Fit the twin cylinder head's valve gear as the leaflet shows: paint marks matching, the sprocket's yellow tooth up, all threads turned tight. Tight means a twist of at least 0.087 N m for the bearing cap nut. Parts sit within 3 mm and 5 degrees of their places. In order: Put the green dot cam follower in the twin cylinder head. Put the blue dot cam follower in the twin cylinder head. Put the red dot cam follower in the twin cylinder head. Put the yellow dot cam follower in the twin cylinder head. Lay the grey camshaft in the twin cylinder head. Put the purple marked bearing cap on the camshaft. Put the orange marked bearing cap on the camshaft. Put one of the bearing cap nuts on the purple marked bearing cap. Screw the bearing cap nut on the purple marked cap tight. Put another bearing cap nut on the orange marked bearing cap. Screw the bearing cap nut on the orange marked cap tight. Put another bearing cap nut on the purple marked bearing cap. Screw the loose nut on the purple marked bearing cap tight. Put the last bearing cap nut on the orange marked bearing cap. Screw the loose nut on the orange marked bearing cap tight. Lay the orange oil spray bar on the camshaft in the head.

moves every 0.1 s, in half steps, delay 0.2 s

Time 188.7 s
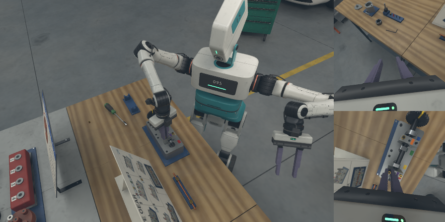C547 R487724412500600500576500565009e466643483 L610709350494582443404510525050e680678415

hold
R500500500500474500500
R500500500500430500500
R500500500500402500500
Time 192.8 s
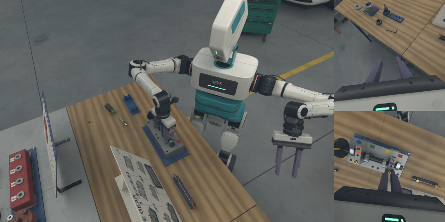C547 R487724412499600500554500416009e453666479 L610709350494582443404509525050e680678415

R500500500500608500500
R500500500500608500500
R501500502500608500500e505482507
R501500502500608500500
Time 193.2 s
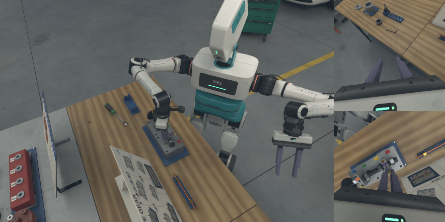C547 R487724412499600500473500404009e454663479 L610709350494582443404510525050e680678415

R501500502500608500500
R501500502500608500500e507480506
R501500502500608500500
R503500501500608500500
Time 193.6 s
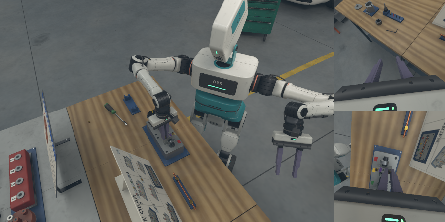C547 R487724412499600500411499455009e455660480 L610709350494582443404510525050e680678415

R503500503500608500500
R503500503500606500500
R503500503499606498500e512476504
R503500503499608498500
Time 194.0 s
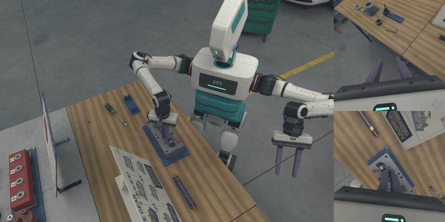C547 R487724412499600499407500537009e457656481 L610709350494582443404510525050e680678415

R503500503502608499500
R504500500502608499500
R504500500500608500500
R504500500499608498500e517474504
